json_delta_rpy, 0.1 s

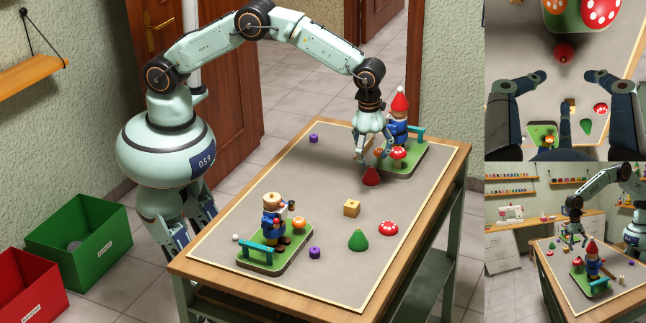R 626 60 122, -1 0 -100, 84 -54 0, 67, tips 0 -42 147, 36 21 146, -36 21 147. Base. Camera 1226 -1500 1126, -47 71 -52, 86 51 -9

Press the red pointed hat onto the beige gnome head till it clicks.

{"arm": {"position": {"x": 0.1, "y": 7.6, "z": -7.4}, "rotation": {"roll": -0.2, "pitch": 0.0, "yaw": -0.7}}}
